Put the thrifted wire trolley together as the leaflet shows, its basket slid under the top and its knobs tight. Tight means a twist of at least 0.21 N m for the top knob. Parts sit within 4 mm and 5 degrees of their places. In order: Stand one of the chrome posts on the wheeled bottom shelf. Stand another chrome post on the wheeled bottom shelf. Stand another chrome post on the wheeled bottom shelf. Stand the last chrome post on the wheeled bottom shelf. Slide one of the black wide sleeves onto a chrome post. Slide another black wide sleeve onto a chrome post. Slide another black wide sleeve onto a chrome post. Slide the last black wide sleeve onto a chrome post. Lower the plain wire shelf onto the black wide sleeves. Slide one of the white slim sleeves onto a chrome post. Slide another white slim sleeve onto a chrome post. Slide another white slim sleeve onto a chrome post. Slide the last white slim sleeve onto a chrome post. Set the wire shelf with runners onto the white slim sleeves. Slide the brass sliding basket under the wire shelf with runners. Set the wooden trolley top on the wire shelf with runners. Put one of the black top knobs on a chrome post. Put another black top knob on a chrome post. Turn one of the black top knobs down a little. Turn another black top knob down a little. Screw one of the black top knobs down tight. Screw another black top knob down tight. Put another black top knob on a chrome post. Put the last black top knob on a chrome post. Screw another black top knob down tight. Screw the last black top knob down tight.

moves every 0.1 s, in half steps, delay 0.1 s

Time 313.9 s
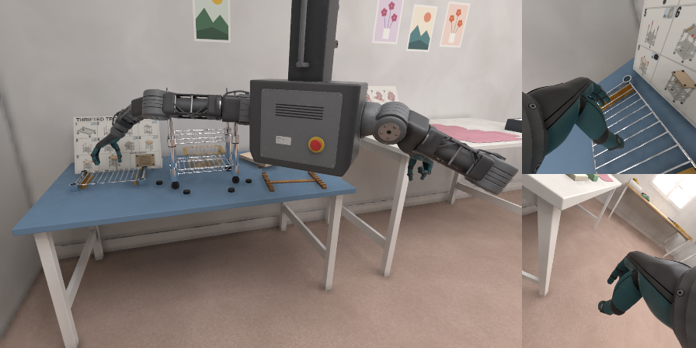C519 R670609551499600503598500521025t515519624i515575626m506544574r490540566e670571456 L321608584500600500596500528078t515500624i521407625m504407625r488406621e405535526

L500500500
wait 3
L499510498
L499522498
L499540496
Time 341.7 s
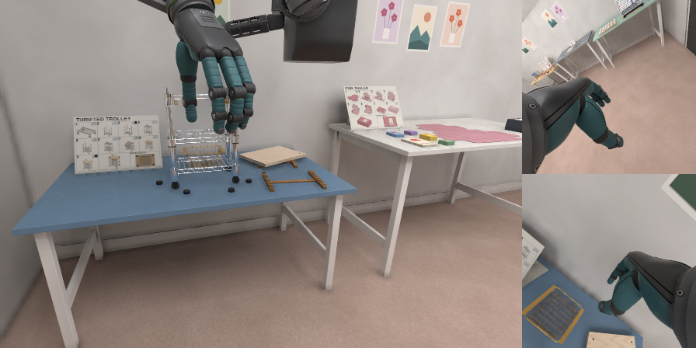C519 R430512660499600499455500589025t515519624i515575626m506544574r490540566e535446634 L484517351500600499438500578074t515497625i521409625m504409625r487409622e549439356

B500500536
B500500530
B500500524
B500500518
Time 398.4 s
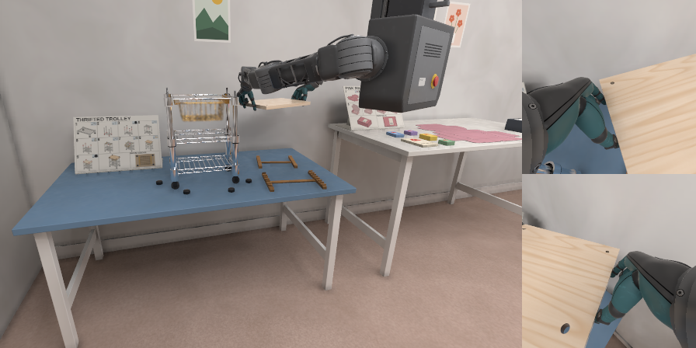C519 R554549709467591474435498576055t515499624i515595626m506543574r490540566e657496648 L486551658530591527566501425050t509496624i511407625m506456567r490458560e508509537

R485448492t511499501e496454499 L515448510t506501500m500500502e503456503
R485452492i504501499e494456500 L515450510r500501502e503456503
R486448494e494454500 L515446510t507500500i504504501m500500502e503454503
R485446492i503502499e496450499 L515444510m500500501e503452503
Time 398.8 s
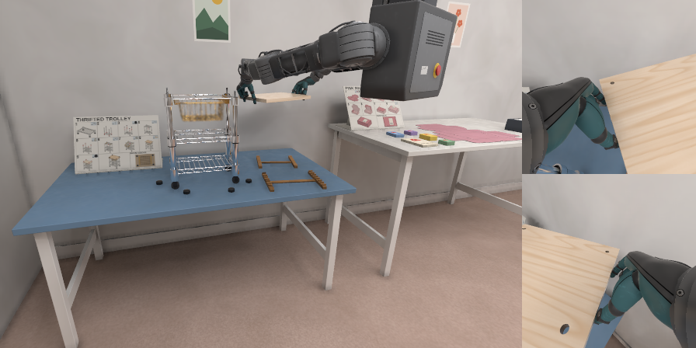C519 R554540709467591474436498576055t515498625i515593625m506543574r490540566e657487648 L486543657530591527566501425050t508496624i511406625m506456569r490459561e508501537

R485444492t510501500e496448499 L515444510t507501501i504502501e504450505
R485444492e496448499 L516444512e504450505
R486450494i503503500e496454499 L516448512t507502501m500500501r500500501e504456505
R486454494t510501499e496460499 L517454509i504502500e504462505
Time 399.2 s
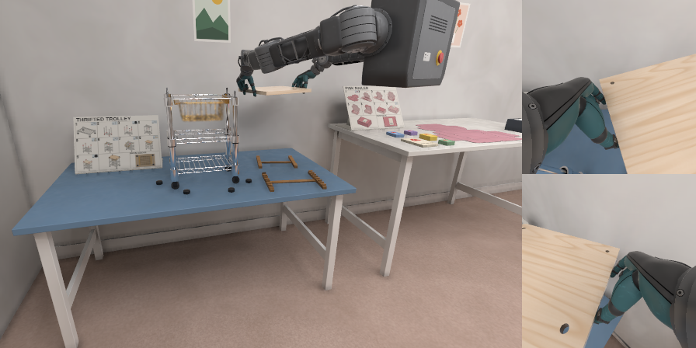C519 R554531709467591474435499576055t515499625i515594625m506543574r490540566e657478648 L485533658530591527566501425050t508496624i511406625m506456570r490459562e508491537

R485454492e496458499 L517452509t507501500i504503500e506458505
R487450491t509501499e496452499 L515446510t507497500i504506501m500500499r500500499e506452505
R486450494i502502501e496450499 L516448512t507499500i504504501m500500498e506452505
R486456494t509500500e494454500 L516456512t506501500i503503501e506456505
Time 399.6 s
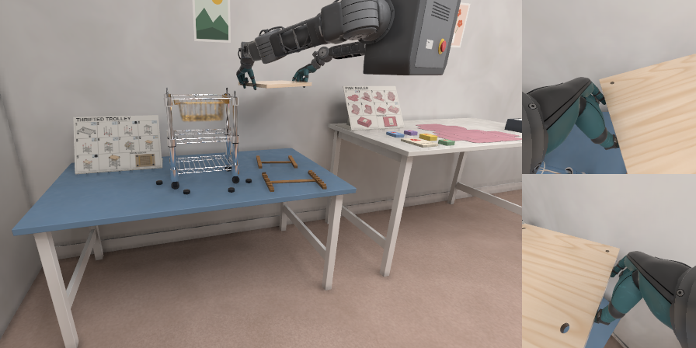C519 R554522709467591474435498576054t516500624i515595625m506543574r490540566e657469648 L486524658530591527566501425049t509496624i512407625m506456570r490459562e508483537

R485466492e494464500 L515466510t506502501i503502501e503466503
R487474491e494476500 L515472510t506502501i503501501m500500501e503478503
R485482492 L515480510t506502501m500500502r500500501e505490503
Lt506502500r500500502e505494503
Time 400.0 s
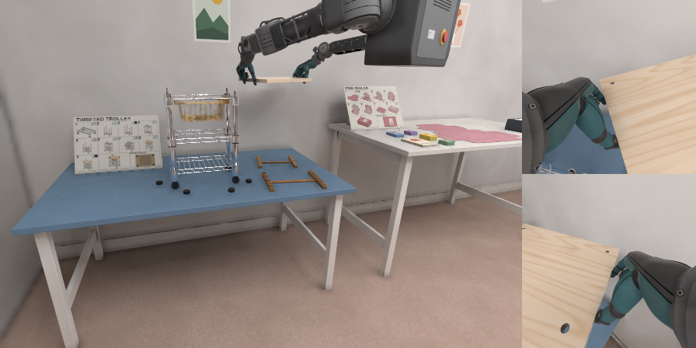C519 R554517709467591474435498576055t515500624i515595626m506543574r490540566e657462648 L486519658530591527566501425050t509497624i511407625m506456569r490459561e508476537

R485492492i503501500 Li503501500m500500502
Rt510500501 Lt506503500
Lm500500502r500500501
L515490510
Ri504502499 Li503500501
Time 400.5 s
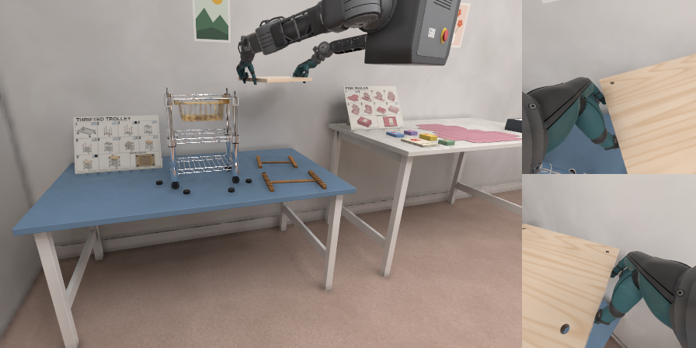C519 R554517709467591474435498576055t515499625i515594626m506543574r490540566e657462648 L486519658530591527566501425051t509497624i512407625m506457572r490459564e509475538

Lr500500501 B501502499
B504508495
B508516490
B512526485
B515534480
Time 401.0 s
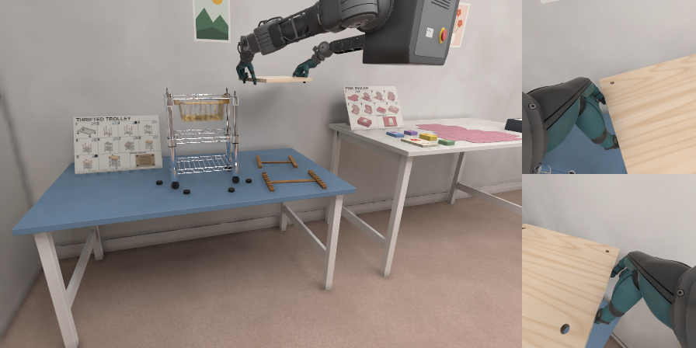C519 R554517709467591474436499577055t515499625i515594625m506543574r490540566e656462646 L485519659531591527565501424051t508497624i511406625m506456572r490459565e506475538

Rt510501500 B518542475
Ri503502501 B520549471
B522556468
B523562465
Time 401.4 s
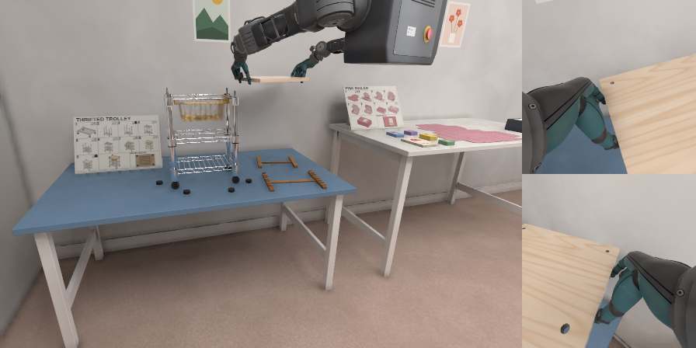C519 R550517707465591476442499581055t515499625i515594625m506543574r490540566e648462638 L478519661532591525560501420051t509497624i511406625m506456572r490459565e491475540

B523567463
R484492494 B522570461
B521572460
B519574459
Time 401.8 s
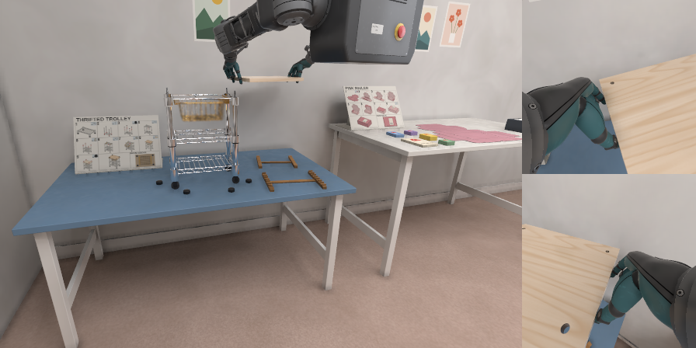C519 R544517702463591480450498587055t515499625i515595626m506543574r490540566e634462624 L467519664535591521551501414051t509497624i511406625m506456572r490459565e468475542

B517574459
B514572461
Rt510500499 B511569463
Ri503501499 B509564465
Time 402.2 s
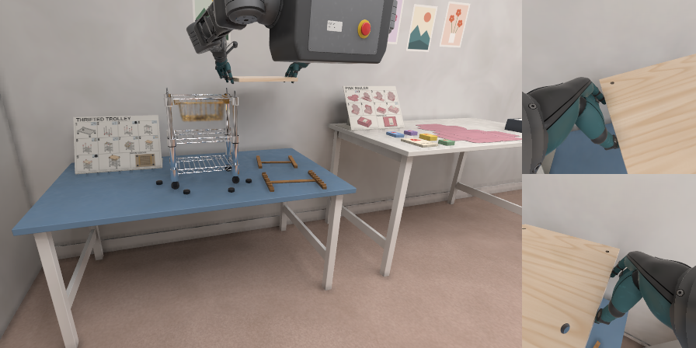C519 R538517695460591485460498592055t515499625i515595626m506543574r490540566e619461607 L457519666537591517541501409051t509497624i511406625m506456572r490459565e445475544

B507559468
B505552472
B503544476
B502536480
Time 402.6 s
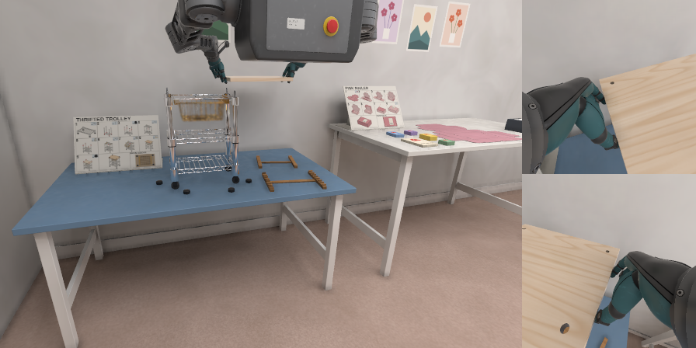C519 R533517687459591488469498595054t515499624i515594625m506543574r490540566e606461592 L450519665538591514533501405051t509497624i511406625m506456572r490459565e427475545

Rt509500501i503502501 B501527485
B500516490
hold
hold
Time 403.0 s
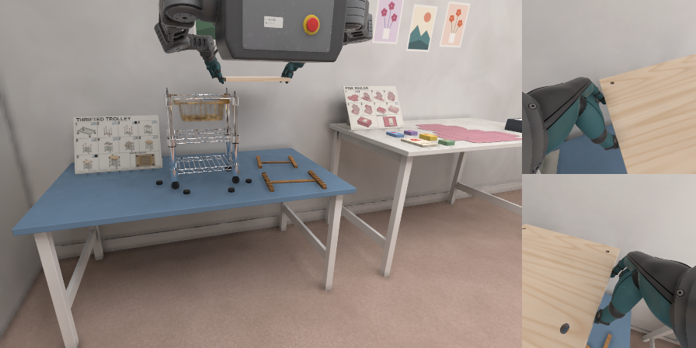C519 R531517683459590490473498596055t515499624i515594625m506543574r490540566e599461585 L447519665539591512528501404051t509497624i511406625m506456572r490459565e418475546

hold
hold
hold
hold
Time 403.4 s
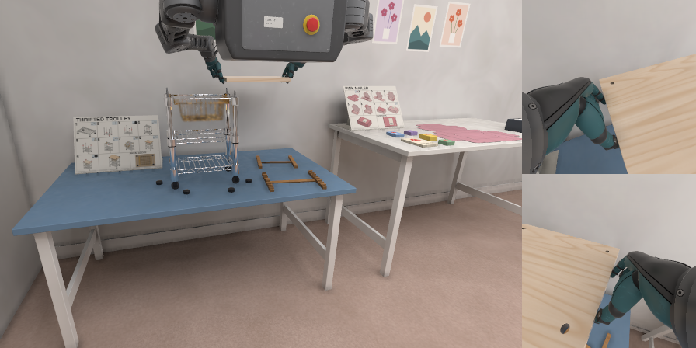C519 R532517683459591490473498596055t515499624i515594626m506543574r490540566e600461584 L448519665539591512528501404051t509497624i511406625m506456572r490459565e419475546

hold
hold
E499502
E496517
E489546
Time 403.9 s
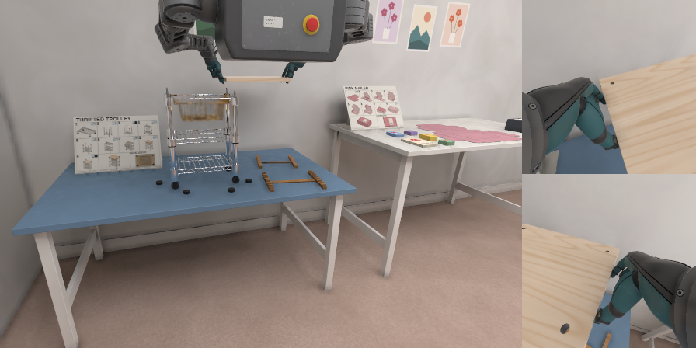C519 R532517683459591490473498596055t515499624i515594626m506543574r490540566e600461584 L448519665539591512528501404051t509497624i511406625m506456572r490459565e418475546

E481580
E476604
Ri504501499 E475608
E479590
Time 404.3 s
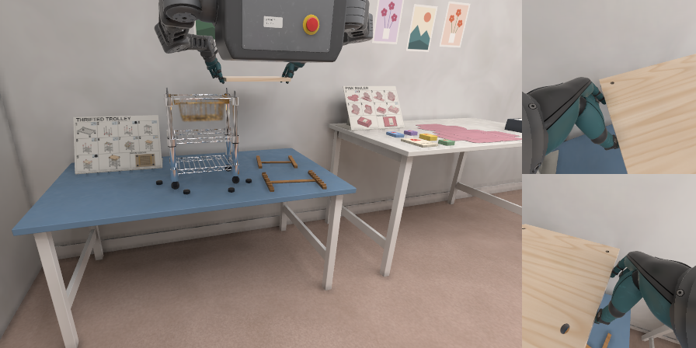C519 R532517683459591490473498596055t515499624i515594626m506543574r490540566e600461584 L448519665539591512528501404051t509497624i511406625m506456572r490459565e418475546

E487557
hold
hold
Ri503502501
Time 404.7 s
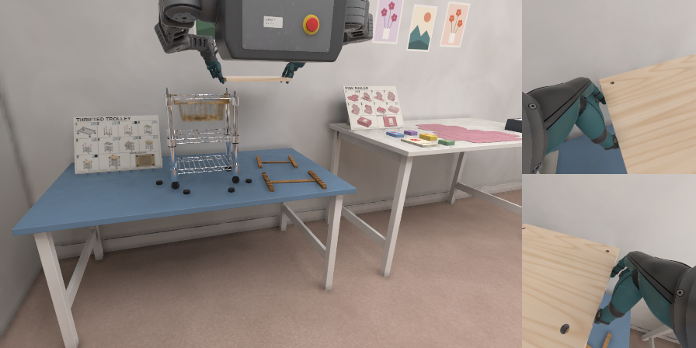C519 R532517683459591490473499596055t515499624i515594625m506543574r490540566e600461584 L448519665539591512528501404051t508497624i511406625m506456572r490459565e418475546

hold
hold
hold
R479492487t510501500 L514490491
R473490473 L506488478
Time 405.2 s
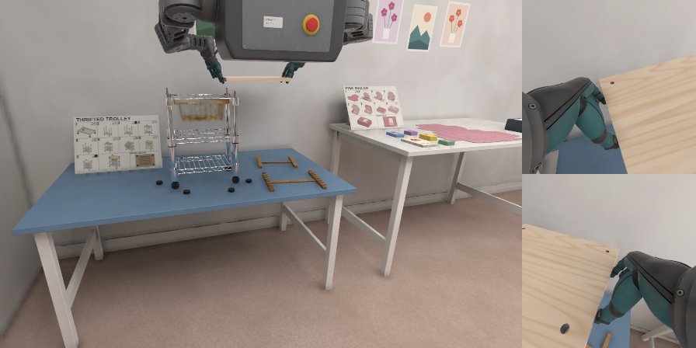C519 R532517683459591490473498596055t515499624i515594625m506543574r490540566e600461584 L448519665539591512528501404051t509497624i511406625m506456572r490459565e418475546

R462488453 L495488458
R453488435 L486486440
R448486422i503501500 L480484426
R447486415 L478486419
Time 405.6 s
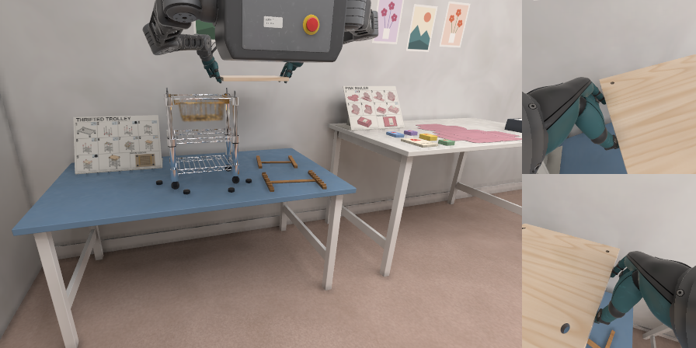C519 R528516675459591490473498596054t515500624i515595625m506543574r490540566e605459582 L444518657539591512528501404051t508497624i511406625m506456572r490459565e407478540

R447484415e527472481 L477484418
R447484415 L477486418501504499500e428502431
R448484414 L475484419e435496432
R448484414500500503500 L475484419e442494430
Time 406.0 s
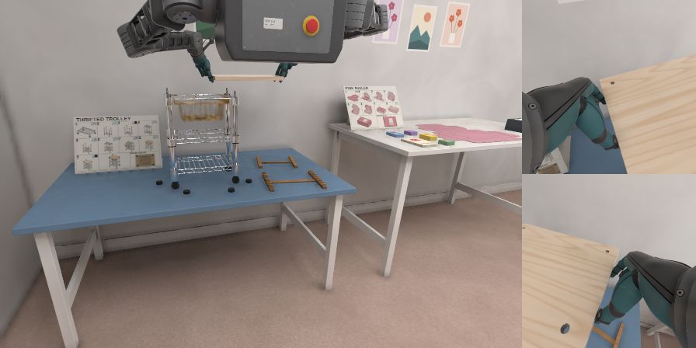C519 R520515659459591490473498596055t515499624i515594625m506543574r490540566e611454578 L436517641539591513528501404051t509497624i511406625m506456572r490459565e391480526

R448486414 L475488419e446496428
R448484414 L475486417
R447484415 L474486418
R448484414 L474486418
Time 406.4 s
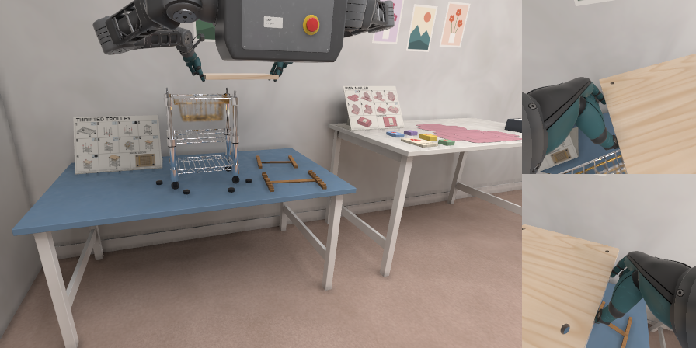C519 R512513642458590490473498596055t515499624i515594625m506543574r490540566e615452575 L429515624539591513528501404051t508497624i511406625m506456572r490459565e379479511

R448484414 L474488418
R451486414 L475486417
R451488414i502501500 L477486418
R454488414 L478490416
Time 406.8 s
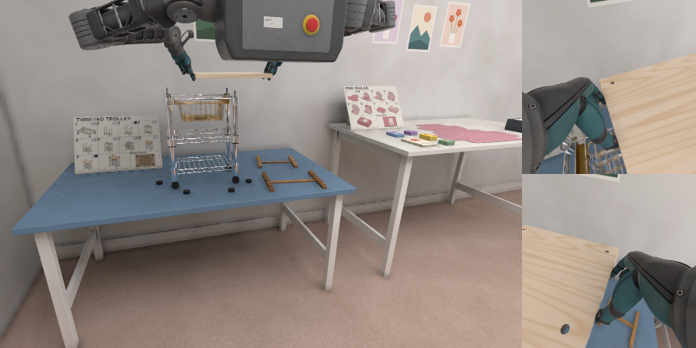C519 R505511626458590490473498596055t515499624i515594625m506543574r490540566e616452574 L421514608540591513528501404051t509497624i511406625m506456572r490459565e372476495

R459490410 L483494416501502501500
R466494409 L489498413
R468500410 L492502413
R466506411501498501500e474498517 L488506414
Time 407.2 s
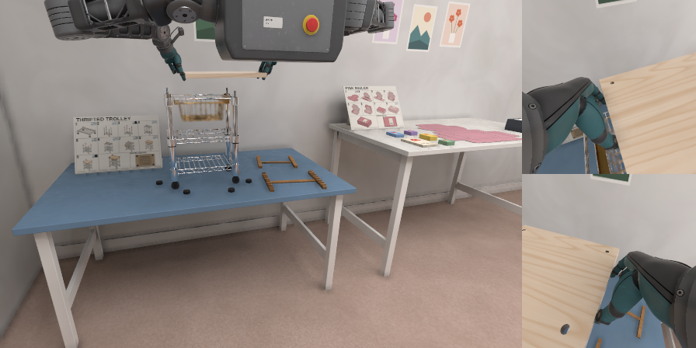C519 R498510609458590490473498596055t515499624i515594625m506543574r490540566e615453575 L415513591538591513529502404051t508497624i511406625m506456572r490459565e367471477

R457512416e463502526 L480514421
R450516421e445508535 L471520424
R443522426e432516541 L464524429
R439522427e423512544 L462524432
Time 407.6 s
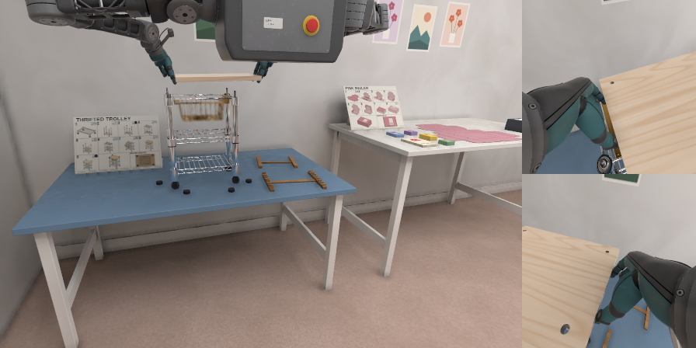C519 R492513592459590490472498596055t515499624i515594625m506543574r490540566e610455579 L408517575539591513529501404051t508497624i511406625m506456572r490459565e367464459

R441524431 L461524436
R445522435 L465524440
R456518450 L476518455e514478457
R467508465i504502500 L488512471
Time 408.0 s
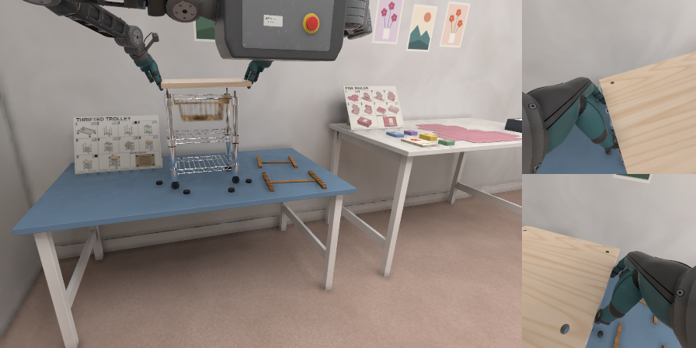C519 R483519579459590490472498596055t515499624i515594625m506543574r490540566e596458586 L399522561539591513529501404051t508497624i511406625m506456572r490459565e370453446

R479502484 L502502489
Ri504502501 L508500497
hold
Rt511501500
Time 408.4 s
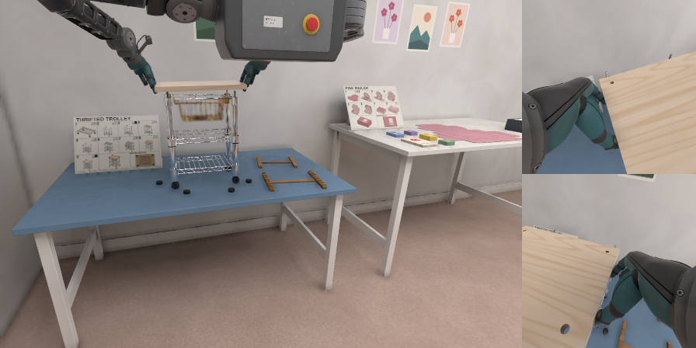C519 R479521575459591490472498596055t515499624i515594625m506543574r490540566e590460588 L396524557539591513529501404051t508497624i511406625m506456572r490459565e372452442

hold
hold
R488496511 L511496515
R485498526i504501499e496492502 L508496531
R479498548t511501501e500486503 L503496551
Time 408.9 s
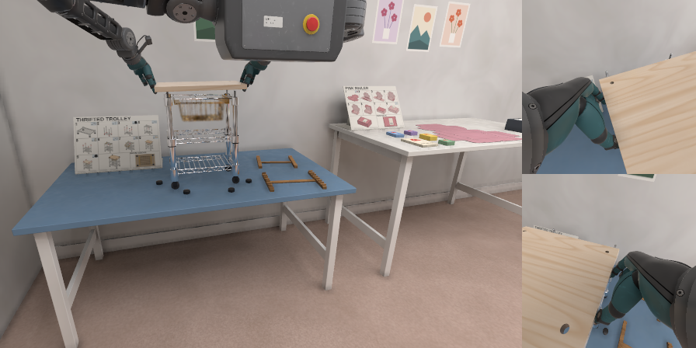C519 R479521575459591490472498596055t515499624i515595626m506543574r490540566e590460588 L395524557539591512529501404051t508497624i511406625m506456572r490459565e372452443

R477498562499498501500 L501496562501502499500
R474500568i503502500 L499496568
R474498568500498503500t511502500i503502500 L500496569501500501500
R474500568500498503500 L499496568
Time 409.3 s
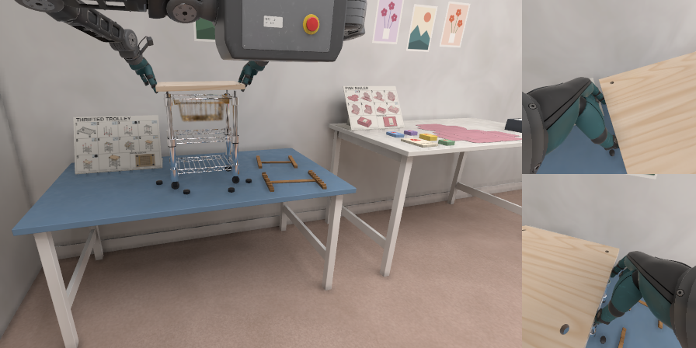C519 R477521586459590489472499596055t515499625i515594625m506543574r490540566e591459588 L393524568539591513529501404051t508497624i511406625m506456572r490459565e369458451

R474500565e489492506 L500498567
R476502554 L502500558501502499500
R478502540 L503502545
R483506522500498503500 L507506528
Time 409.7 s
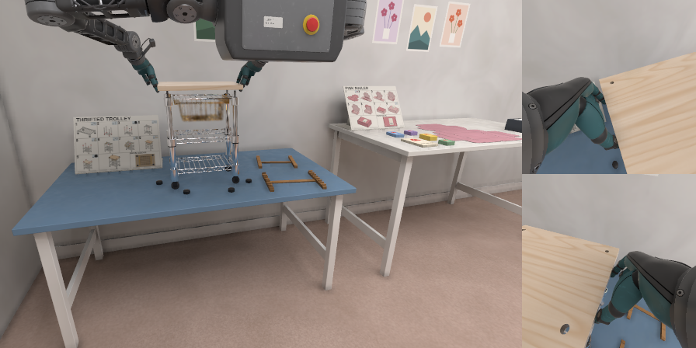C519 R474523599458590489471499596055t515499624i515594625m506543574r490540566e590458588 L390525580538592513530501405051t508497624i511406625m506456572r490459565e367465462

R486510509t510502500 L511512515
R489512504i502502500 L515514508
R490512499 L514516505
R491512498 L513518503
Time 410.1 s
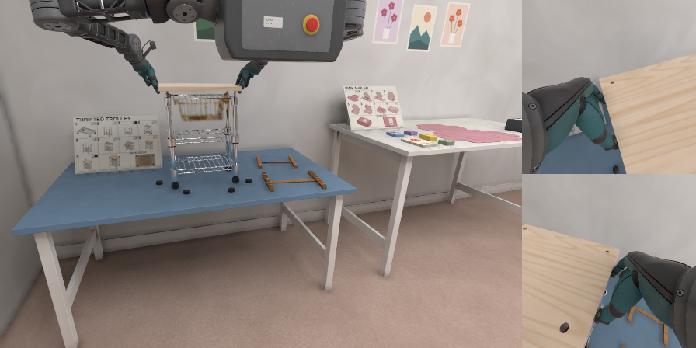C519 R473525602458590488471498596054t516499624i515594625m506543574r490540566e589460588 L389527583538592513530501405053t509498624i511405625m506456572r490459565e367467465

R493512496500500500500 L513516503
Ri502500501 L511512502
Rt506501501i502499501
Rt505501501i502498501
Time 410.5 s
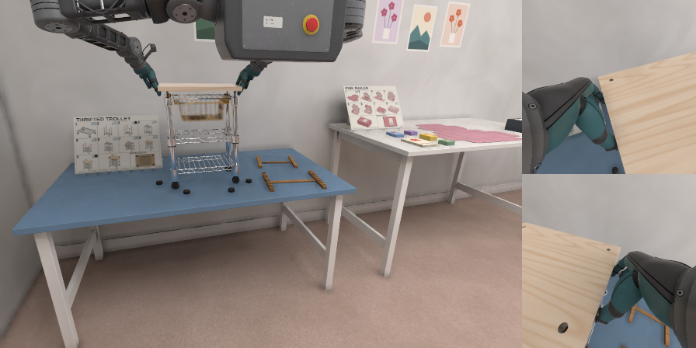C519 R472527602457590489471498596055t519500624i515597625m506543574r490540566e589461588 L389529584538591514530502405054t510500624i512405625m506456572r490459565e367468466

Rt504501501
Ri502497500
R493498496t503502500 L511498499
R493492496i502497501 L511492499
R494484498t502502500 L510486501
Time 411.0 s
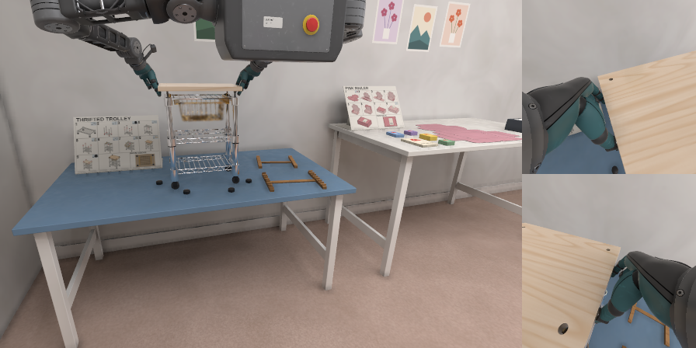C519 R472527602457590489471498596055t517499625i515595625m506543574r490540566e589461588 L390529583539591513530501405054t511500624i512405625m506456572r490459565e367468465

R494478498 L510480504
R493478499t503502500 L509480505
Ri502497500 L507486504
Rt503502500
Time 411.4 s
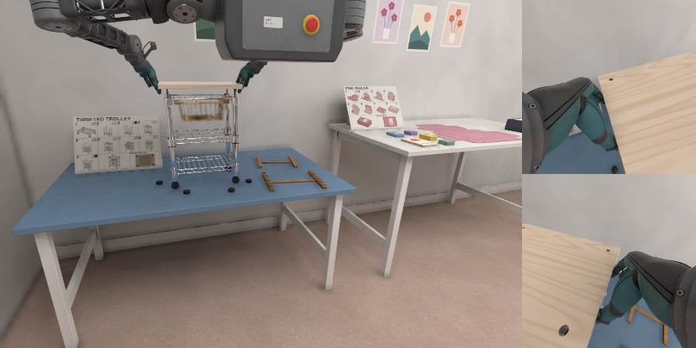C519 R472524602457590489472498596055t516499624i515595626m506543574r490540566e589460588 L390527583539591513530501405054t511500624i512405625m506456572r490459565e367467465

hold
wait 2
R496498499i503499501 L510498504
R497502497e499492501 L511502502
R500508497 L514506502
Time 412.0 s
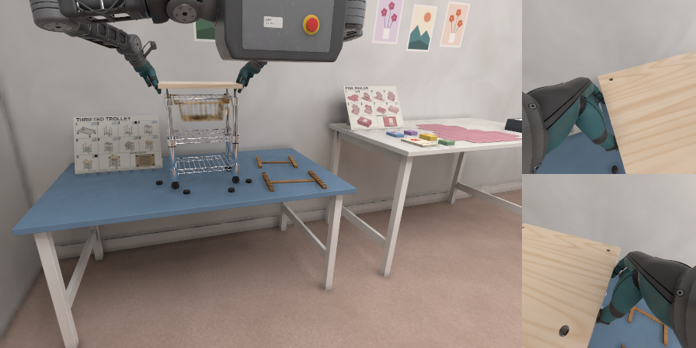C519 R472524602457590489472498596054t515500624i514594625m506543574r490540566e589460588 L390527583539591513530501405054t511500624i512405625m506456572r490459565e367467465

R498510496 L513510501
R497512497 L511512502
R494514498 L510514504
R494514498t503501501i504498501 L510514504
